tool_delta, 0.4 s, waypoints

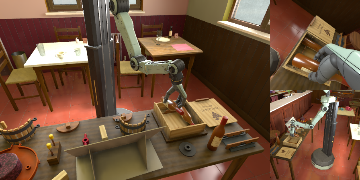R 239 648 805, -44 89 -7, 89 45 8, 48, tips 19 23 149, 27 89 150, 5 90 150, -16 89 146. Base. Camera 810, 1 57 82, 100 -2 0

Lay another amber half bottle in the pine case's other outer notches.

R513527554503521490485t499539488i499477494m500487496r500493499
